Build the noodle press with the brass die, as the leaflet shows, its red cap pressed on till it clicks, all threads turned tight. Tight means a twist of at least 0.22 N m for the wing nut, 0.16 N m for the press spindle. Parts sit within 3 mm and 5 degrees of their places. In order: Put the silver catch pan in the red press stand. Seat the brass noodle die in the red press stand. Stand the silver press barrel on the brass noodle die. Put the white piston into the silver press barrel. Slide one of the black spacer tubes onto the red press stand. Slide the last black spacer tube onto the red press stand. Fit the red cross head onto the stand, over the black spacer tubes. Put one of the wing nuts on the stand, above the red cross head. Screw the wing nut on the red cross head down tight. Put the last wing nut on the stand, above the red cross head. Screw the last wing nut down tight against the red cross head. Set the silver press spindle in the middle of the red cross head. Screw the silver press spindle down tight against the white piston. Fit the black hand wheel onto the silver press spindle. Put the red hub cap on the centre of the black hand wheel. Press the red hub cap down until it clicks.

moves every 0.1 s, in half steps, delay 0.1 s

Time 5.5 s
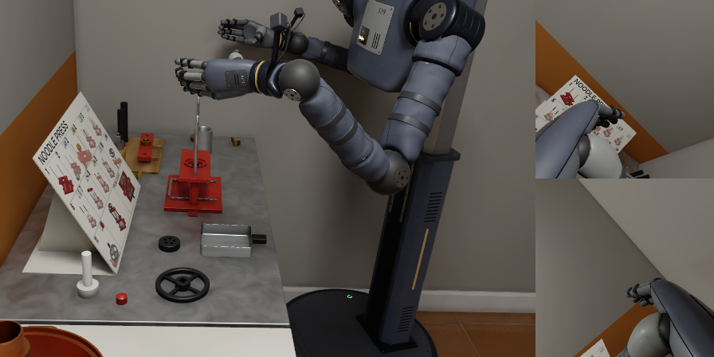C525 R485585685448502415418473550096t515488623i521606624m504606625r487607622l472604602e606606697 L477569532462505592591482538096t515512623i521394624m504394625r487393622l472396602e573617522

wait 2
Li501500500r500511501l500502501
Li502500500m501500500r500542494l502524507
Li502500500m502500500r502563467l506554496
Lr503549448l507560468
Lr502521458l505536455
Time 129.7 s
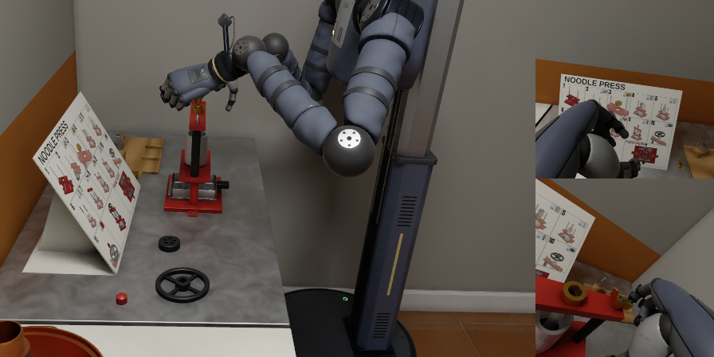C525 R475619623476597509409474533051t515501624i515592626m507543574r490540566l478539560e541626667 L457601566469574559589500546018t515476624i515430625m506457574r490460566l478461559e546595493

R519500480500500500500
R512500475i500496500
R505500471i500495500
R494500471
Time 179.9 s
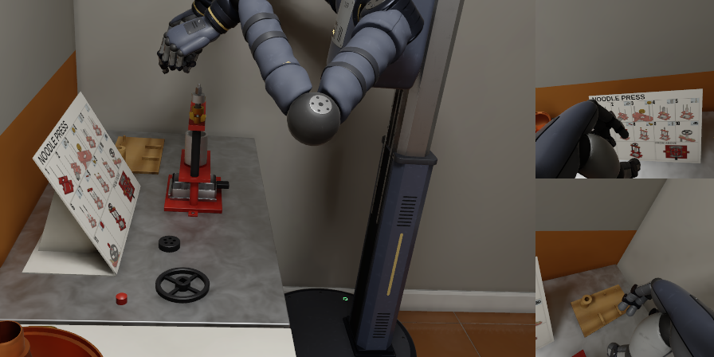C525 R448593625488599488435501576046t515516625i524577625m506577625r490540566l478539559e481523688 L458581556481591537589500546018t515476624i515430625m506457574r490460566l478461559e528581492

R514512476494484495500e493538510
R518516469492480494500e491548509
R522516464488476492500e493556510
R524514460487474491500e495564515
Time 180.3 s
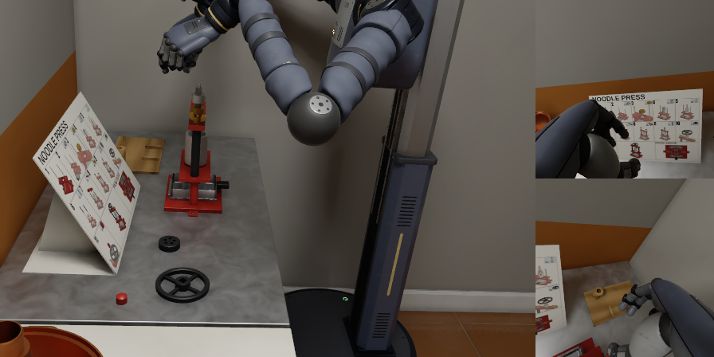C525 R452595619494598482426508567046t515516625i524577625m506577625r490540566l478539559e479530689 L458581556481591537589500546018t515476624i515430625m506457574r490460566l478461559e528581492

R524514460486472493500e497576519
R523510462482472496500e500584518 Le499502502
R520506468481472497500e507588521
R515502474480474499500e514590522
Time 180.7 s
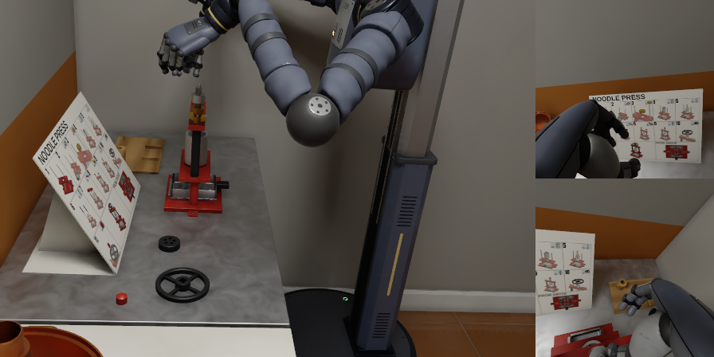C525 R457598610504595471415518549046t515516625i524577625m506577625r490540566l478539559e479545692 L458581555481591537589500546018t515476624i515430625m506457574r490460566l478461559e528582492

R510500485479476501500e523596527
R503498499480480504500e532598531
R497498512483486507500e537594529
R489498523486490511500e544590528
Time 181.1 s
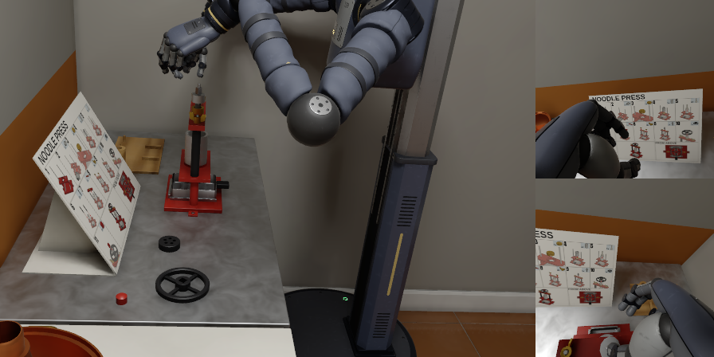C525 R458597608508590457407522530046t515516625i524577625m506577625r490540566l478539559e485570699 L458581555481591537589500546018t515476624i515430625m506457574r490460566l478461559e528582492

R484498537489494513500e550584529
R482502547493498514500e555576529
R482506556496500513500e558570528
R481508562500502513500e558560528
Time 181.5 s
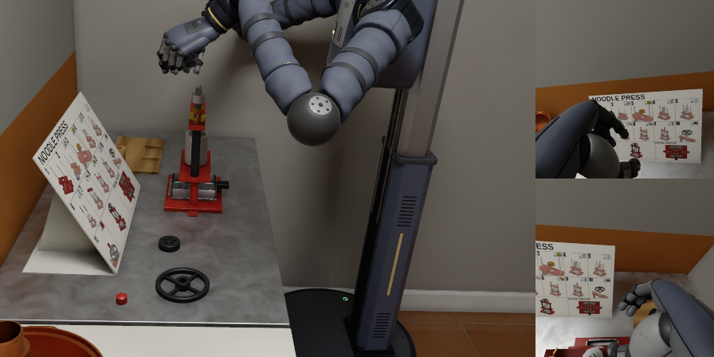C525 R454597617501588452404515526046t515516625i524577625m506577625r490540566l478539559e497586705 L458581556481591537589500546018t515476624i515430625m506457574r490460566l478461559e528581492

R483510567503504512500e557552525
R485512566505506512500e553542524
R490512562506508510500e548534519
R492508556506508510500e541526516
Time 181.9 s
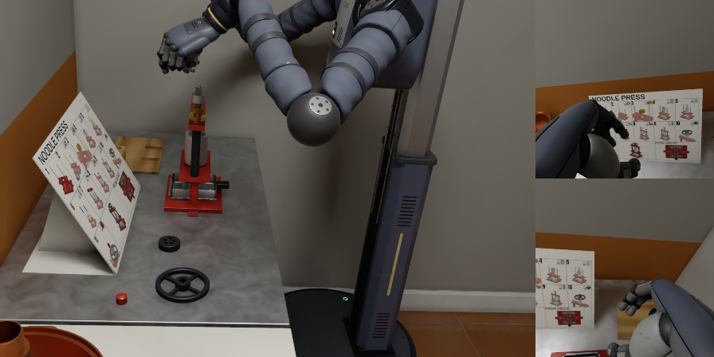C525 R451599630492589455405507529046t515516625i524577625m506577625r490540566l478539559e506594709 L458581556481591537589500546018t515476624i515430625m506457574r490460566l478461559e528581492

R494508548507506508500e536522513
R496506536506504505500e525516508
R499500502500500500500
hold
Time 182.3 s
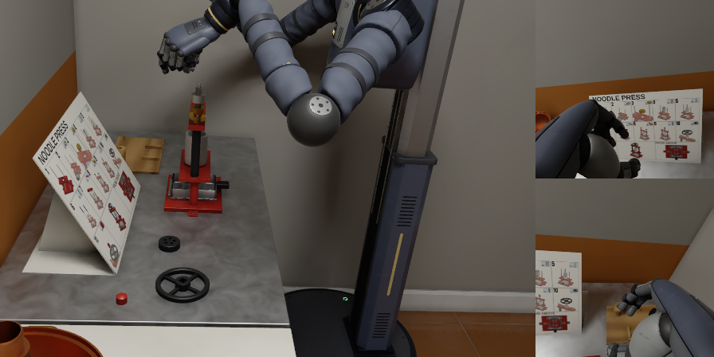C525 R450600635488590457405503532046t515516625i524577625m506577625r490540566l478539559e511597711 L458581555481591537589500546018t515476624i515430625m506457574r490460566l478461559e528582492

hold
hold
hold
Re503508495
R499498502e509528473
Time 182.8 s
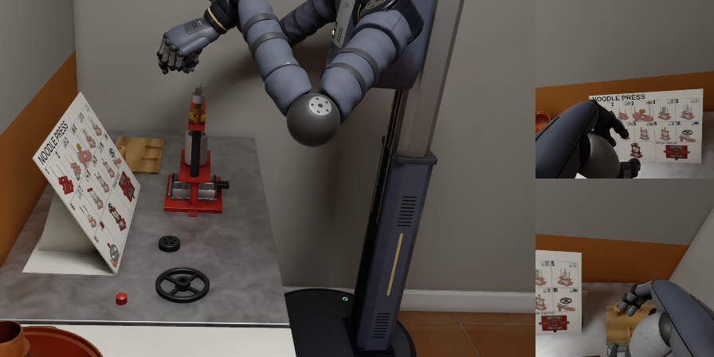C525 R450600636488590457405503532046t515516625i524577625m506577625r490540566l478539559e511597711 L458581555481591537589500546018t515476624i515430625m506457574r490460566l478461559e528581492

R500498500e517548452
Re520556441
Re523554435
Re523550431
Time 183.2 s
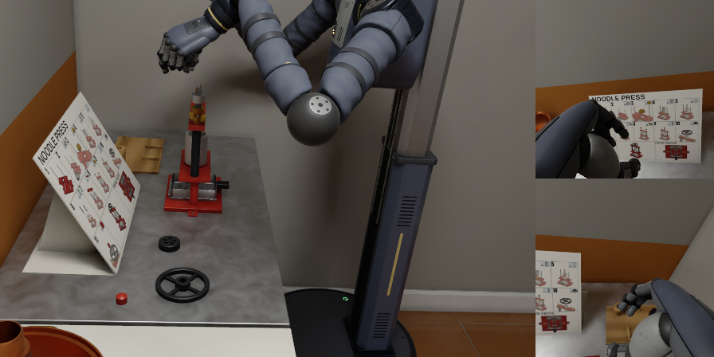C525 R450600636489590457405503531046t515516625i524577625m506577625r490540566l478539559e514606703 L458581556481591537589500546018t515476624i515430625m506457574r490460566l478461559e528581492

Re523546426
Re520538432
hold
hold
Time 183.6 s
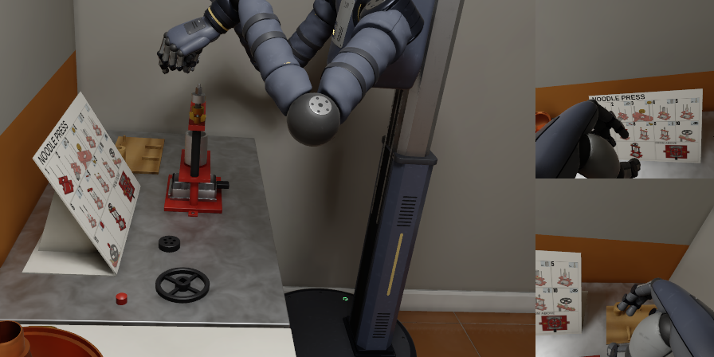C525 R450600636489589457405503531046t515516625i524577625m506577625r490540566l478539559e519615688 L458581556481591537589500546018t515476624i515430625m506457574r490460566l478461559e528581492

hold
hold
Lt500502501i500496501m500500503
Lt499512502i500486502m499500516
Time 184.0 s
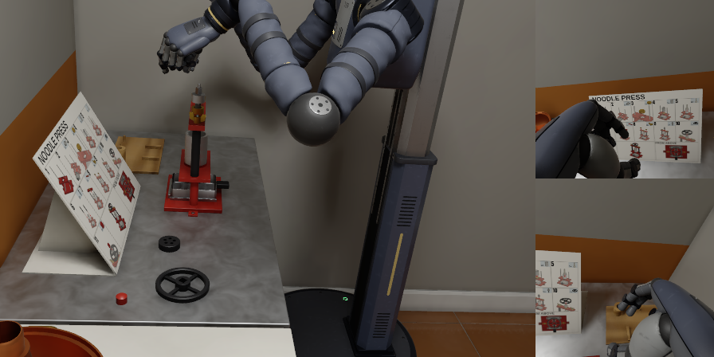C525 R450600636488590457405503532046t515516625i524577625m506577625r490540566l478539559e519616687 L458581556481591537589500546018t515476625i515430626m506457574r490460566l478461559e528581492

Lt500524501i502475501m498482538
Lt500530498i505474499m498452545
Lt500524497i504481497m500441531
Lt500513497i506489497m502461510
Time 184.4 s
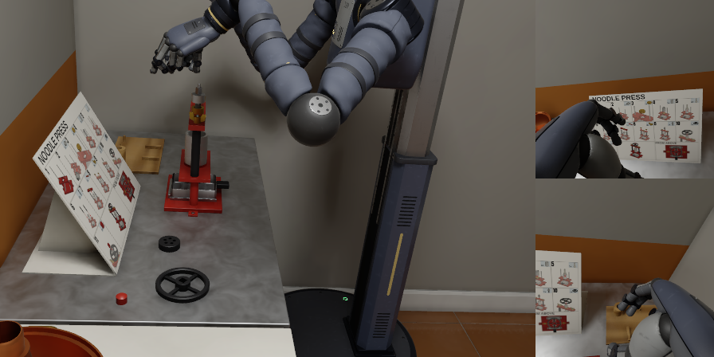C525 R450600636488590457405503532046t515516625i524577625m506577625r490540566l478539559e519616687 L458581555481591537589500546076t515504625i519402626m504425622r490460566l478461559e528581492

Lm502480500
hold
hold
L507510528492510503500t500488501i501507500m500511500
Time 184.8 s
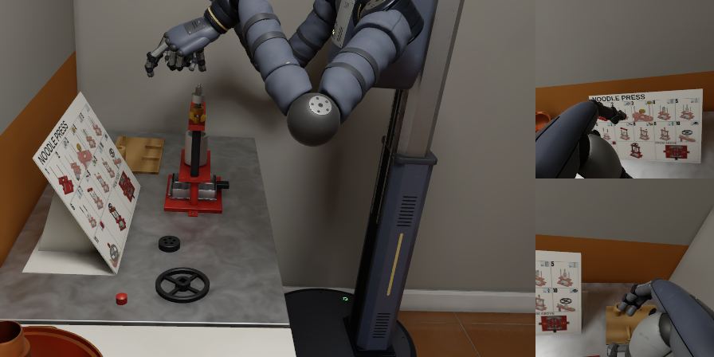C525 R450600636488590457405503532046t515516625i524577625m506577625r490540566l478539559e519615687 L458581555481591537589500546096t515512623i523398625m506395625r490460566l478461559e528581492

L513520555486518506500i501510500m500512500
L517528575480524508500t500493501m500511500
L518530582478526509500t500496500
L520530583478528509500t500495500i500499500m500501500
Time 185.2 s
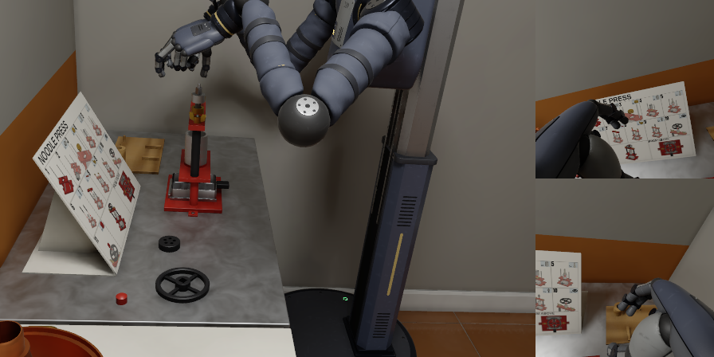C525 R450600636488590457405503532046t515516625i524577625m506577625r490540566l478539559e519615687 L461587569481594528595510531079t515501625i524408625m506408625r490460566l478461559e522585499

L520530581478528509500t500489501i499502501m500503500r500500498l501500499
L519530580478528509500t500498500i500502500m500502500r499500500l501500500
L519530580478526509500t500502500i500501500m501500500e460508550
L520530581478526509500m500499500r500500501e461506552
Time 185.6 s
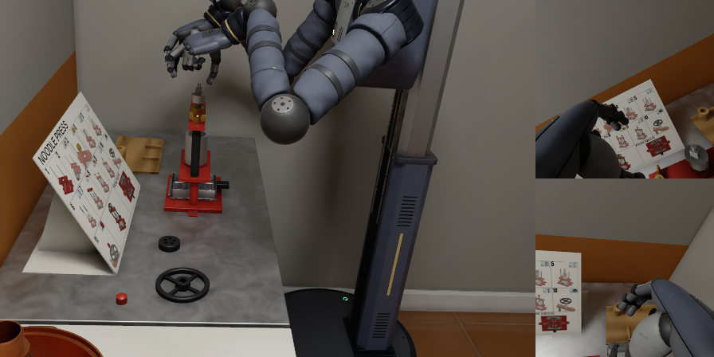C525 R450600636488590457405503532046t515516625i524577625m506577625r490540566l478539559e519615687 L465592584479596517598519511070t515495625i524409626m506410625r490460566l479461559e516587506

L519532580479526507500e465506554
L517538571481524506500
L515544556484520506500
L511552537489514504500
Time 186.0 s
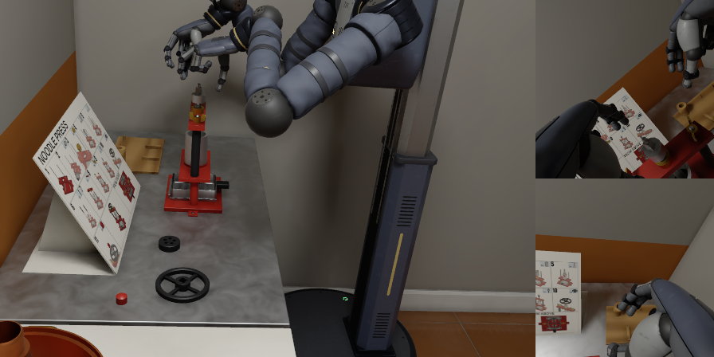C525 R450600636488590457405503532046t515516625i524577625m506577625r490540566l478539559e519615687 L468600600476597506596525490074t515497625i524408626m506409625r490460566l479461559e509589517

L506554521
L503548508499502502500
L502538501
L501524498
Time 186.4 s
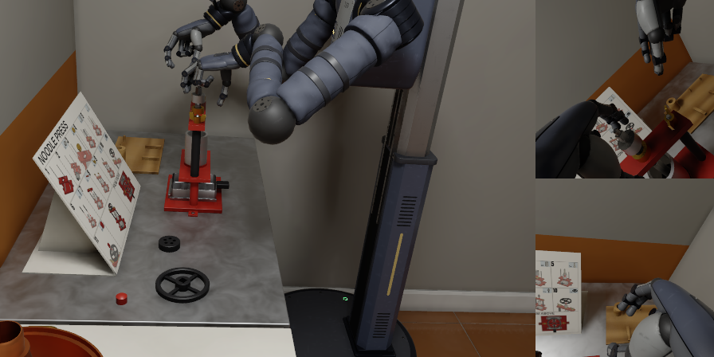C525 R450600636488590457405503532046t515516625i524577625m506577625r490540566l478539559e519615687 L470611604474596504595526484074t515498625i524408626m506409625r490460566l479461559e511594520

hold
hold
hold
L519500511e495502511
L538502523e493508523
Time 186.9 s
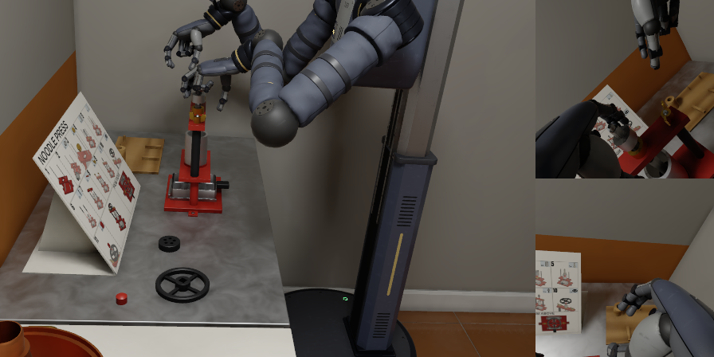C525 R450600636488590457405503532046t515516625i524577625m506577625r490540566l478539559e519615687 L470613603474597504595526485074t515498625i524408626m506409625r490460566l479461559e512595520

L537502525
L531500519
L531500509m501510500
L533500496m500512500
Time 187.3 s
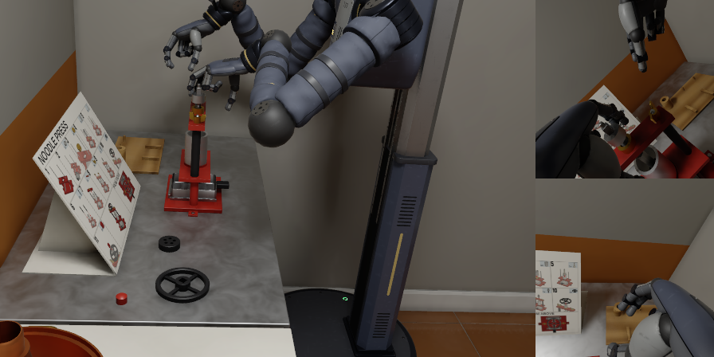C525 R450600636489590457405503532046t515516625i524577625m506577625r490540566l478539559e519615687 L475613608474596504595526485079t515498625i524408626m506399625r490460566l479461559e511596524

L527500482m498515500
L517500470500498500500m497516500
L504502460m496513499
L494504453
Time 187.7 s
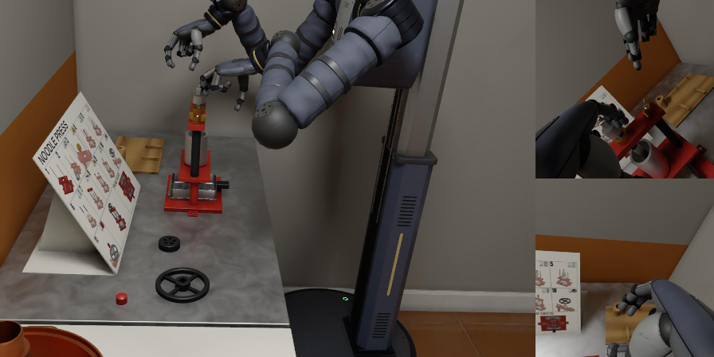C525 R450600637488589457405503532046t515516625i524577625m506577625r490540566l478539559e519615687 L481613607474596505595526482074t515498625i524409626m511410625r490460566l479461559e513597522

L487506454m496499501
L483506463m497495501
L472508471m499493501
L466508479i496491499m500493501
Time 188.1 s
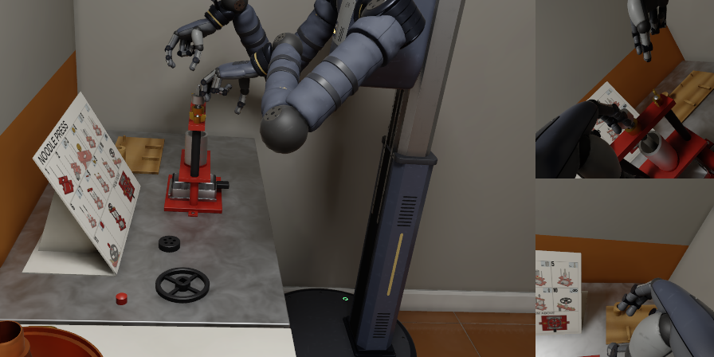C525 R451600636488590457405503532046t515516625i524577625m506577625r490540566l478539559e519615687 L481612600473596505595527482068t515498625i526415626m506415625r490460566l479461559e517596514

L465506494i498487498m501495500e490488497
L466508506i499481498
L472508522i501478498
R495504506 L481506535i502478498
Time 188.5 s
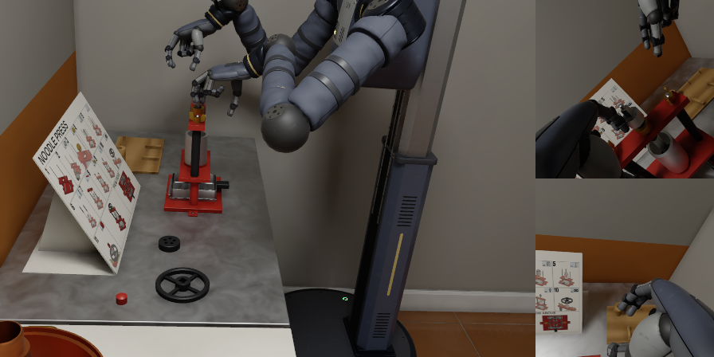C525 R451600635488590457405503531046t515516625i524577625m506577625r490540566l478539559e519616687 L476613596473596504595527485068t515498625i519420625m506408625r490460566l479461559e516594513

R498502508 L494500548i504484498
L507498550i504494499
L514498536i504502501
L519498525i502509502m502505500
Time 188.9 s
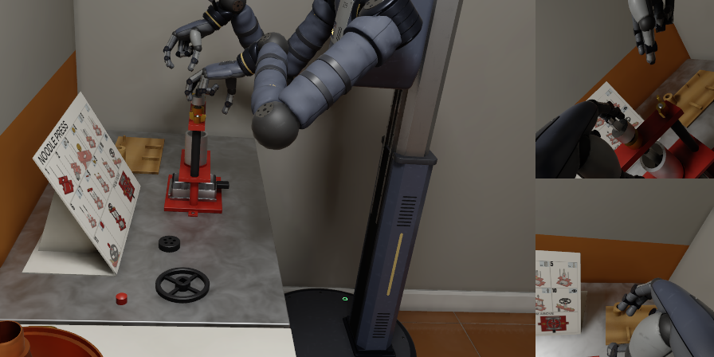C525 R450600636489590457405503532046t515516625i524577625m506577625r490540566l478539559e519616687 L473614604474597504595526485083t515498625i522397623m505403625r490460566l479461559e513596520

L524500514i501510502m502509500
L530500508i500507501m501512500
R503498499 L530500497m499515500
R504498497 L526500484m498516500
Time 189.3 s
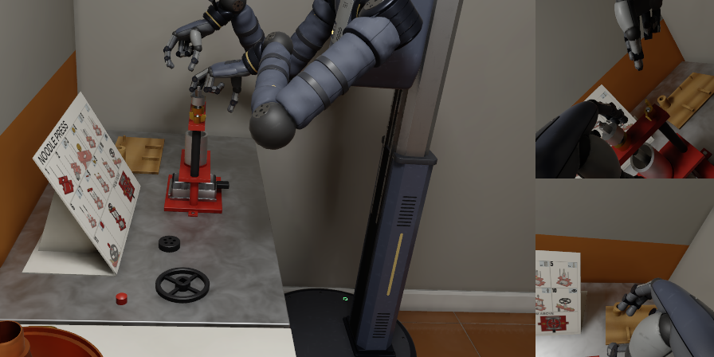C525 R450600636489590457405503532046t515516625i524577625m506577625r490540566l478539559e519616687 L477614608474597504595526484080t515498625i524407625m509399625r490460566l479461559e512598524

R503498495 L517502470i500501500m497515499e510494476
L506502461m495511499
L494504453m495506500
L489506454m497499501
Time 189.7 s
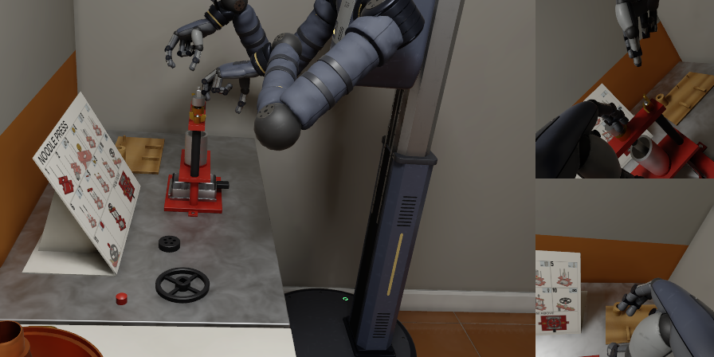C525 R451600636488590457405503532046t515516625i524577625m506577625r490540566l478539559e519615687 L481614605474596505595527483070t515498625i524408625m509417624r490460566l479461559e514597520

L482506464m498495501
L473508469i497497500m500492501
L466508479i498492500m501493501
L464508491i497487500m501495500
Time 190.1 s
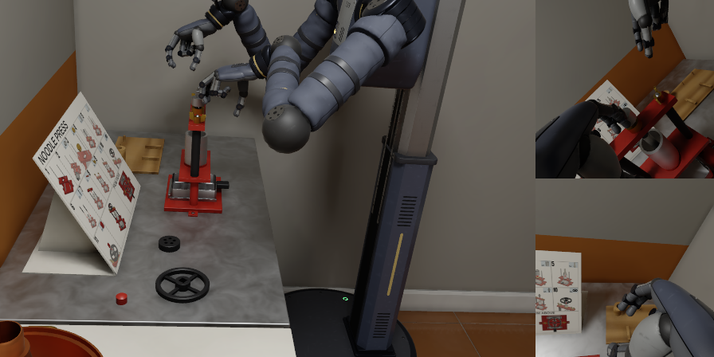C525 R451600636488590457405503532046t515516625i524577625m506577625r490540566l478539559e519616687 L480614599473596505595527483067t515498625i525418626m505413625r490460566l479461559e517595513

L466508506i497482499
L468508520i499477499
R495504506 L480506537i501476498
R496502509 L491504545i504479497
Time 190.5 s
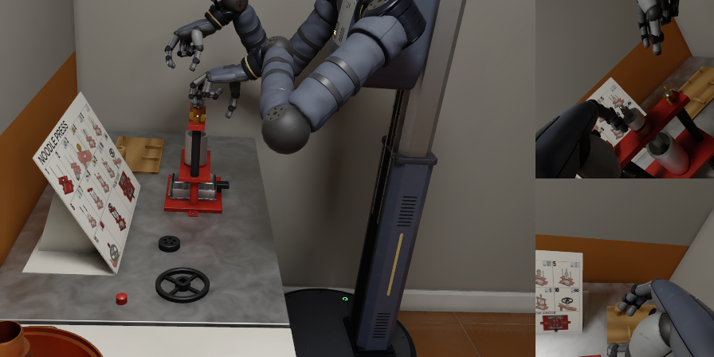C525 R451600635488590457405503531046t515516625i524577625m506577625r490540566l478539559e519616687 L475615597474596504595527486071t515498625i517416626m506408625r490460566l479461559e516595513

L503500535i505491498e484500523
Li505501500
R504498495 Li503509502
Li501511502m502506500
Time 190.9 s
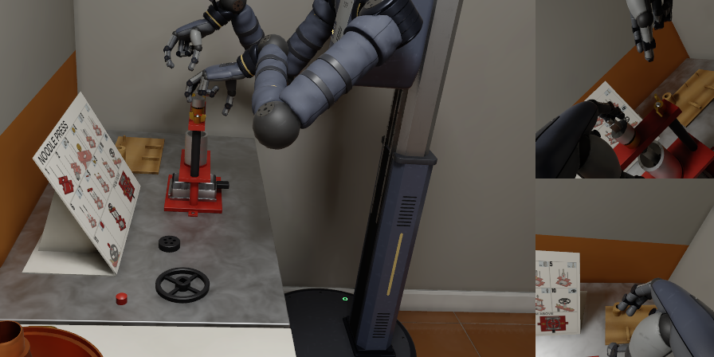C525 R450600637488590457405503532046t515516625i524577625m506577625r490540566l478539559e519615687 L473615603474597504595526485083t515498625i523397623m505404625r490460566l479461559e513595518

L503498504i500508501m502507500
L507500517i499508501m502508500
L514500527i499508501m502508500
L523500527i499507501
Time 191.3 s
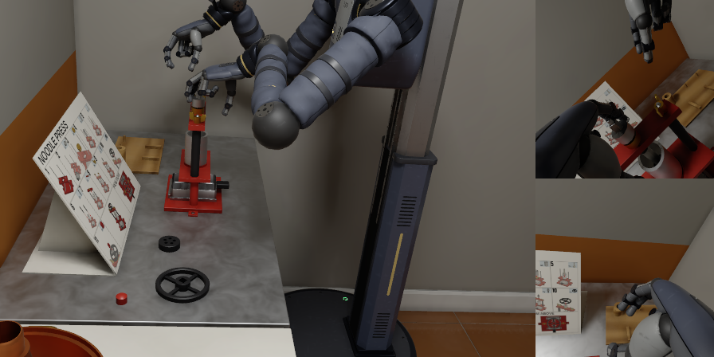C525 R450600636489590457405503532046t515516625i524577625m506577625r490540566l478539559e519615687 L473615604474597504595526485079t515498625i524405625m506404626r490460566l479461559e513596520

L526500519i500502500m501512499
L530500506i500498500m500514499
L529502494m498515499
L525502481m498514499
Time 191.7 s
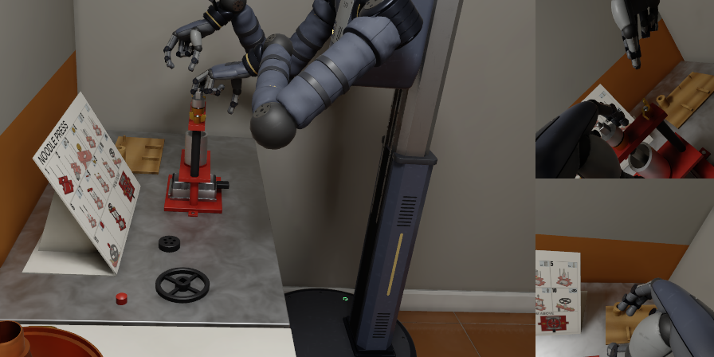C525 R450600636489590457405503532046t515516625i524577625m506577625r490540566l478539559e519615687 L477616609474597504595526484076t515498625i523410625m510404625r490460566l479461559e512598524

L517502470m496510499
L503502462m498504500
L493504459m498500500e513486460
L488504461m498495501
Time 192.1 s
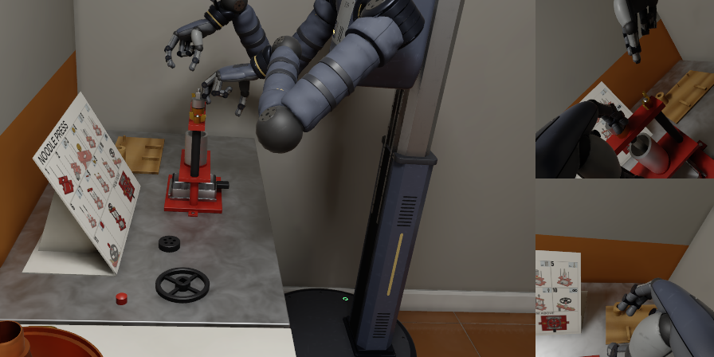C525 R450600636488590457405503532046t515516625i524577625m506577625r490540566l478539559e519615687 L481616605474596505595526483069t515498625i523409626m508419624r490460566l479461559e515598520

L483506463m497493501
L472506462i498496500m498493501
L464508465i498491499m500494500
R495502497 L448506483i498487499
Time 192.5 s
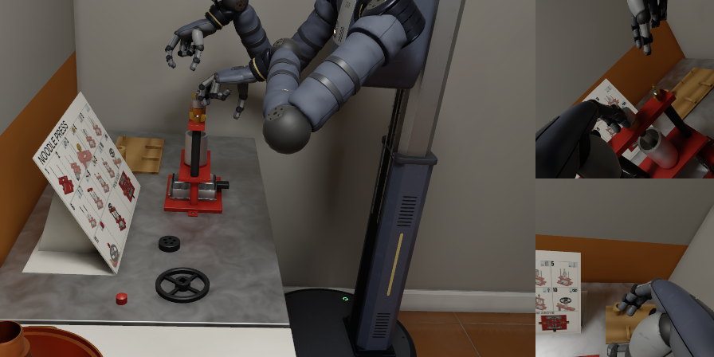C525 R451600636488590457405503532046t515516625i524577625m506577625r490540566l478539559e519616687 L480616598474596505595527483068t515498625i524418626m505412625r490460566l479461559e518595512

L439506506i499483498m501498500
L456502541i501484498
L481498553i501496499e466506550
L498498537i501503501e476502535
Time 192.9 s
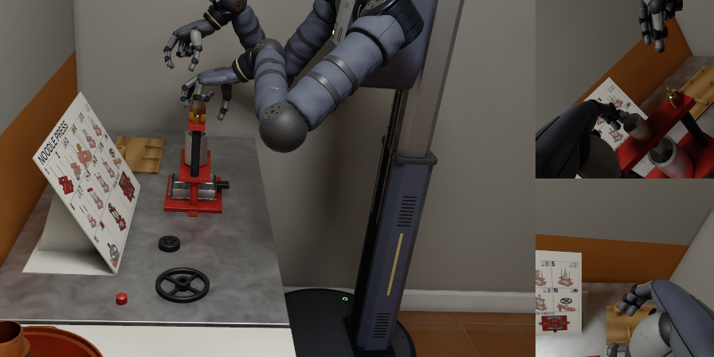C525 R450600636489590457405503532046t515516625i524577625m506577625r490540566l478539559e519616687 L470617599474597504595526484077t515498625i523404624m506408625r490460566l479461559e515594514

Li501506501
hold
hold
L495498502500500496500t500497500i500505500m500504500
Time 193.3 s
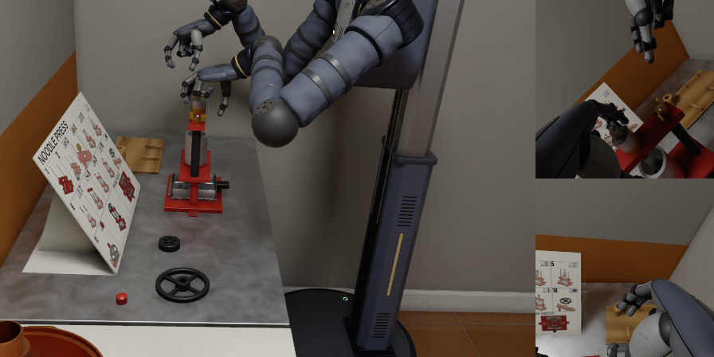C525 R450600636488590457405503532046t515516625i524577625m506577625r490540566l478539559e519616687 L470616604474597504595526484075t515498625i524408625m506408625r490460566l479461559e512594519

L489494504498500490500t500496500i500506500m500505500
L489494504497500488500i500506500m500505500
L493496501497500488500t500496500i500506500m500505500
L496496500499500488500t500496500i500506500m500505500
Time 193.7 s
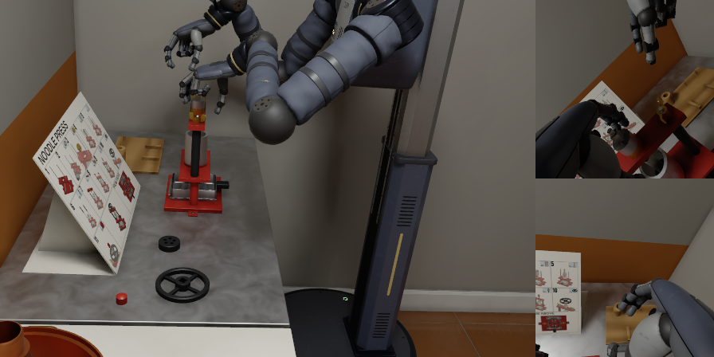C525 R450600636488590457405503532046t515516625i524577625m506577625r490540566l478539559e519616687 L468616604481598503597519484066t515494625i524414625m506414625r490460566l479461559e510593521

L496496500499500488500i500505500m500505500
L497496501499500488500t500496500i500505500m500505500
L497498501498500490500t500496500i500505500m500505500
L496498500498500490500t500496500i500505500m500505500
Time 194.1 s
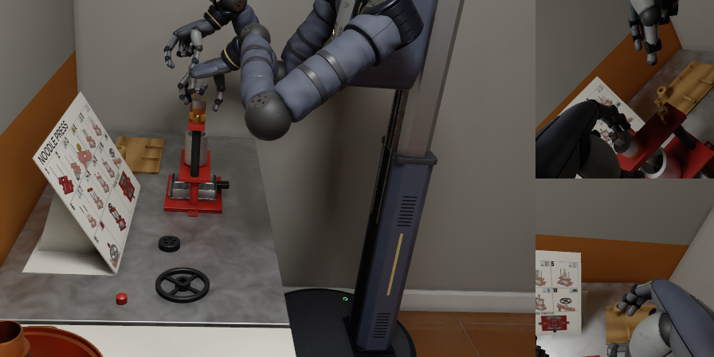C525 R450600636488590457405503532046t515516625i524577625m506577625r490540566l478539559e519616687 L468615604489599502598512484056t515491625i524421625m506419625r490460566l479461559e508592522

L493498501497500488500t500496500i500505500m500505500
L493498501497500488500t500496500i500505500m500505500
L495498502498500490500t500496500i500505500m500505500
L497500501499500493500t500495500i500504500m500505500
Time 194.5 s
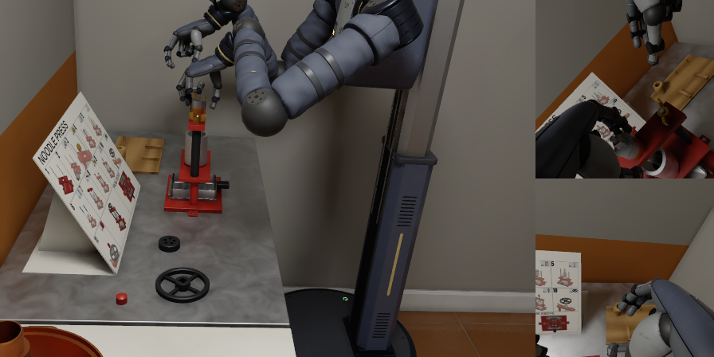C525 R450600636488590457405503532046t515516625i524577625m506577625r490540566l478539559e519616687 L467615604497600500599503484044t515485625i524427625m506426625r490460566l479461559e506591524

L498500499t500495500i500504500m500505500
L498500499500500500500t500495500i500505500m500499500
L498500499t500495500i500499500m500499500
Lt500495500
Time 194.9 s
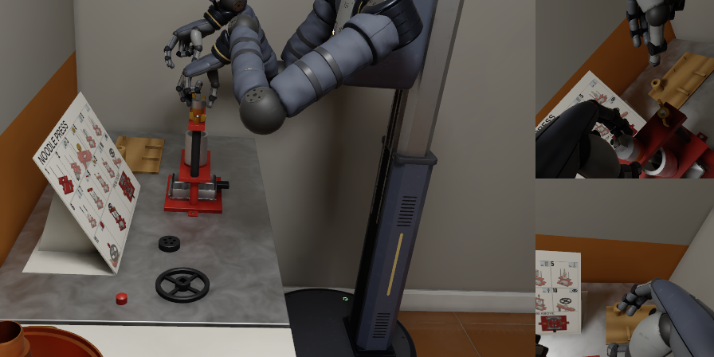C525 R450600636488590457405503532046t515516625i524577625m506577625r490540566l478539559e519616687 L466615605500600500599500484034t515480625i524432625m506430625r490460566l479461559e506590524

L500500500500502500500t500494500
L500500500500512500500t500494500
L500500500500526500500t500496499i500502500m500502500
L498500499500558500500t501489497i499506499m500505499r500500498l500500498
